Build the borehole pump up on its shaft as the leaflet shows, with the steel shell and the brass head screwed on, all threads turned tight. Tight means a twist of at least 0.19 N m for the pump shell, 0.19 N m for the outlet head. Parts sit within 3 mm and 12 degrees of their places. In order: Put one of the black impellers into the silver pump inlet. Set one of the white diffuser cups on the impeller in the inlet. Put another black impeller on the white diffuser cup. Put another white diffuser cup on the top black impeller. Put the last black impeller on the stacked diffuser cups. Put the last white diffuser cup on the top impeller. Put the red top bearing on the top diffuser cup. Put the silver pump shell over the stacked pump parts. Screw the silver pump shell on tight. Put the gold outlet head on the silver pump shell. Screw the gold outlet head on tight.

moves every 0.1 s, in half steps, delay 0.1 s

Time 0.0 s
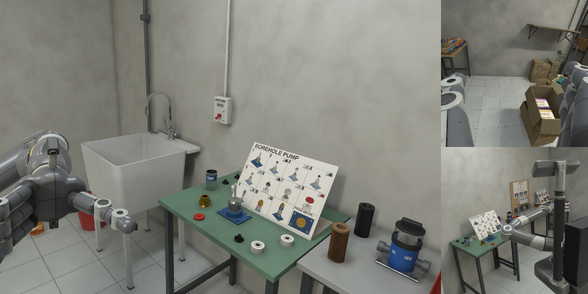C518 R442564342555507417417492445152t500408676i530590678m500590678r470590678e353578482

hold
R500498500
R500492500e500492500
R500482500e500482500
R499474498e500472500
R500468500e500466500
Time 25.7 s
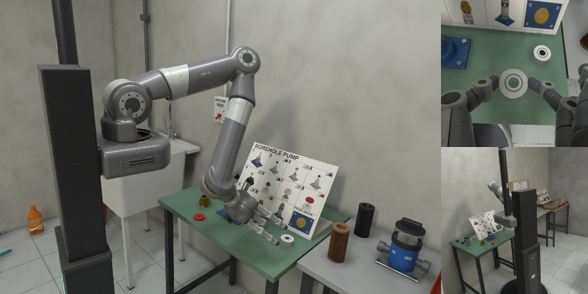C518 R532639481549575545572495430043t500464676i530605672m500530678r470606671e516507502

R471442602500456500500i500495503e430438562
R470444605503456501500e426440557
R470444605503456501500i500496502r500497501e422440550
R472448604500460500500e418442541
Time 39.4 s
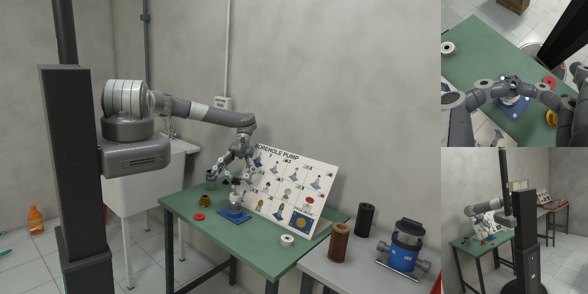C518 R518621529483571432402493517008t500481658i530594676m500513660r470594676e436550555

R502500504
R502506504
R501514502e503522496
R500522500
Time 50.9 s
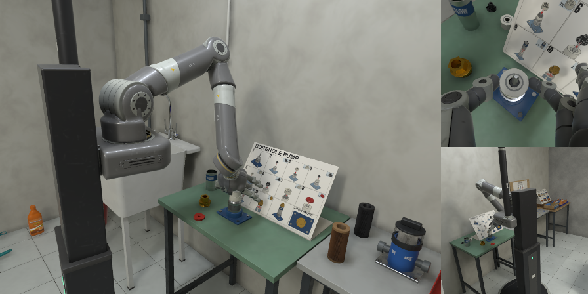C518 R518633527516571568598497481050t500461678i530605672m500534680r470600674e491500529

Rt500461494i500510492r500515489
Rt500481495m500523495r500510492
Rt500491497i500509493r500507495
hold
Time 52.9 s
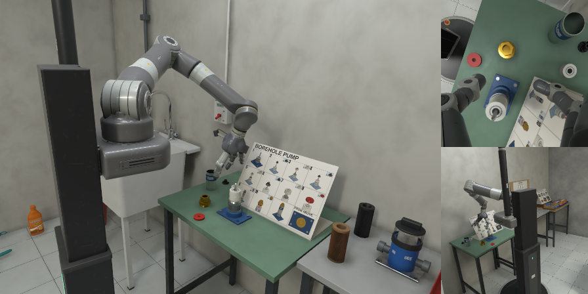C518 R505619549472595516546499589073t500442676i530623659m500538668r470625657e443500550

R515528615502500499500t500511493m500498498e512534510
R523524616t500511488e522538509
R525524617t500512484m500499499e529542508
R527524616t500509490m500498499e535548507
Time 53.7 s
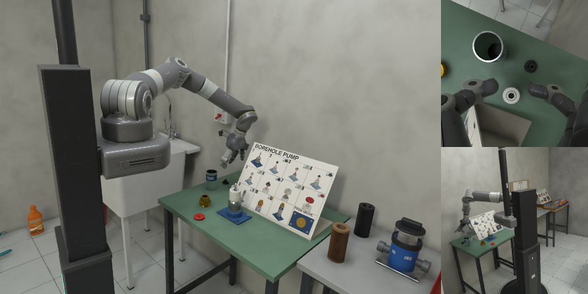C518 R512634600471595514545500589043t500463663i530620661m500530659r470624658e453521553

R508562529t500502500i500501499m500495498r500501499
R504536509t500501498i500503497m500501500r500504496
Rt500501498i500503497m500502501r500505496
Rt500500498i500505496r500505496
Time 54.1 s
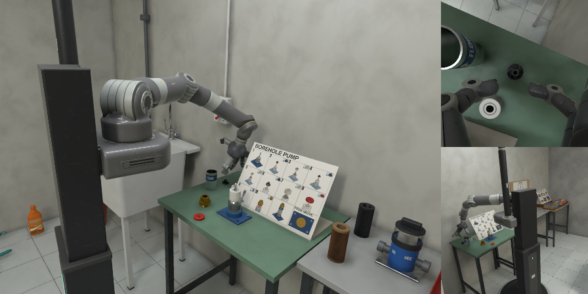C518 R514646609471595515545500589042t500465660i530620661m500530659r470620661e460533553

Rr500505496
R498502501t500506500m500496500r500501499
R495520507501490502500t500507500m500495500
R488540513503480501500m500495500
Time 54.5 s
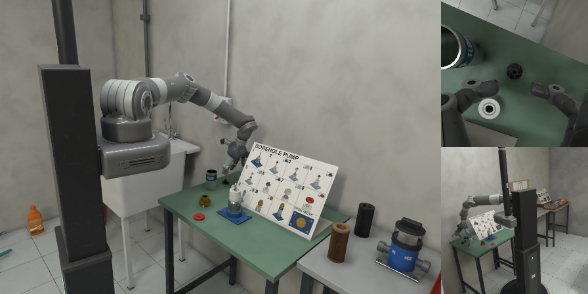C518 R514646609472595516546499589043t500466658i530622659m500532660r470624657e460533553

R488550513502478499500t500504500m500495500
R491550509500480500500t500499500m500499500
R495542503t500502499i500500499m500495498r500498502
R500530500503498501500t500499500i500502498m500499500r500500499
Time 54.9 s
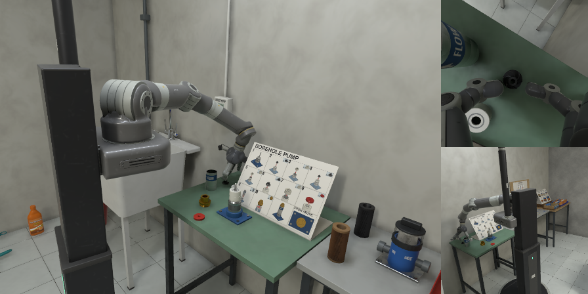C518 R511656612469594511531499595031t500471658i530623659m500526660r470624657e464543551

R500514500t500503498i500500499m500494498r500498501
Rt500502500i500504496m500500501r500501499
Rt500503499i500503497m500496499r500503498
Rt500501501i500503497m500502502r500503497
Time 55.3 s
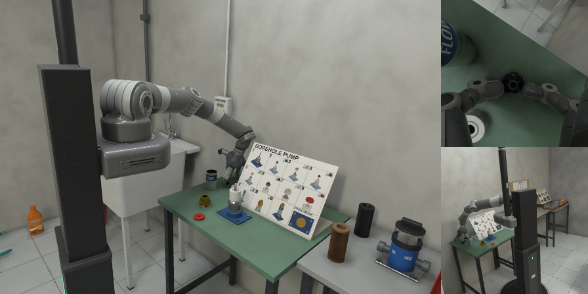C518 R511660612469594512530498595026t500473657i530619662m500522659r470619662e466546550

Rt500503501i500506495m500497501r500503497
Rt500504501m500496501
Rt500505500m500495500
Rt500505500m500495500
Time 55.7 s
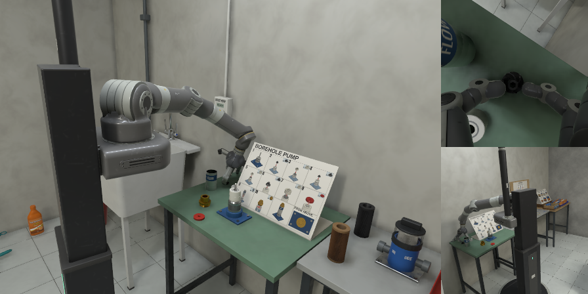C518 R511660612469594512530498595022t500475658i530622660m500520660r470623658e465546550

Rt500504500m500495500r500501499
Rt500504500m500495500
Rt500504500m500495500
Rt500504499m500495500
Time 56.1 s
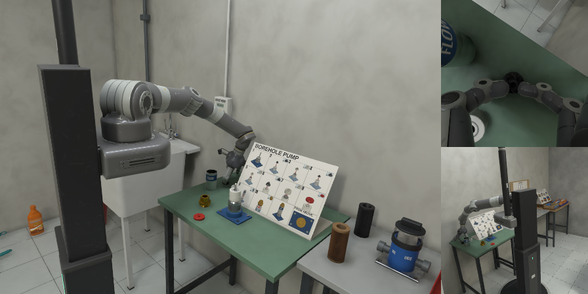C518 R511660612469594512530498595011t500480658i530625657m500514660r470624657e465546550

R500500500t500500499m500498499r500499501
Rt500502498i500497503m500495497r500495505
R500498500i500494506r500493506
R500484500t500504498i500492507m500494497r500493506
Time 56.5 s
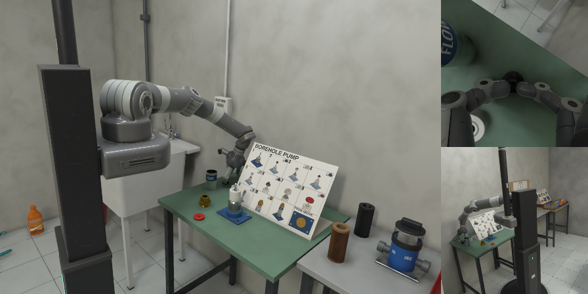C518 R511660612469594512530498595008t500481658i530624658m500513660r470624658e465546550

R500462500i500491507r500492506
R500430500i500492506r500492506
R500404500i500494505m500494497r500492506
R499388498499504498500i500493505r500492505e468420512
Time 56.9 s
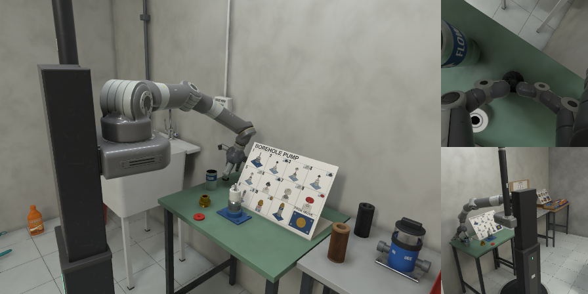C518 R511651612469594512530498595008t500481658i530613666m500513660r470614666e463539552

R498384492497510499500i500496503r500493505e468416507
R494388474498520501500e461406502
R492402448498526501500r500496502e449404497
R486432422498530501500r500502499e445416494
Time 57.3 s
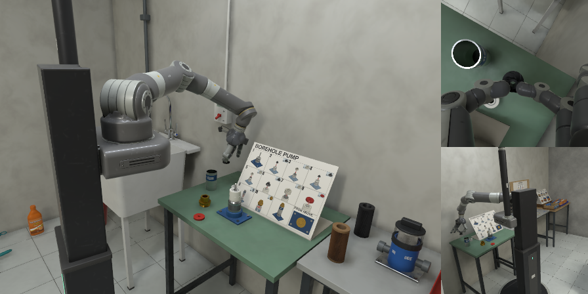C518 R511627609471594515538497592008t500481658i530608671m500512660r470606671e454519553

R482464406498530501500r500502498e446432491
R480486394498534501500r500499500e453444490
R480494385496538502500e458450488
R480498380496540502500r500495503e464458487
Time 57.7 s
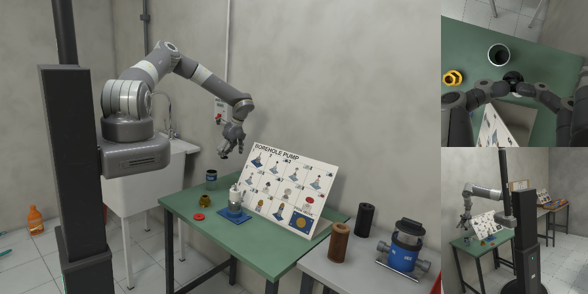C518 R507617590475594522560497580008t500481658i530608670m500512660r470605672e442502551

R478500381498540501500r500495503e469462487
R485498382498540501500e482466487
R494498382496540502500e498472487
R515498383496538502500e520482490
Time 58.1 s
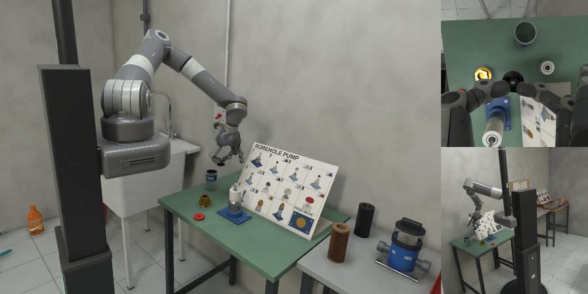C518 R503616564483594529582498557008t500481658i530608670m500512660r470600675e435493548

R537498387498534501500e543492492
R554502399498530501500e563500493
R567506410498528501500e578512494
R556518434498520501500e568522497
